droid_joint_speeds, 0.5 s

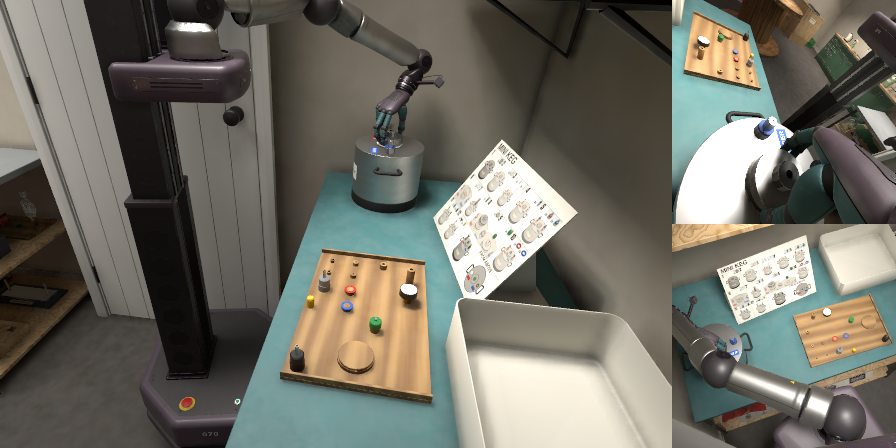R joints -38 90 -43 35 -146 -100 -23, 568 203 999, -1 0 -100, -80 -60 1, 72, tips 16 4 125, 24 91 126, 6 91 125, -10 40 64, -21 39 57. Torso joints 935. Base. Camera 285 -992 1394, 9 85 -51, 100 -8 4

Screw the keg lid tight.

[0.24, 0.04, 0.12, -0.16, 0.37, -0.14, 0.80, 0.41, 0.000, 0.000, 0.000, 0.000, 0.000, 0.000, 0.000, -0.002, -0.002, 0.000, 0.000, -0.009, -0.001, 0.001, -0.004, 0.000, 0.000, 0.000, 0.000]
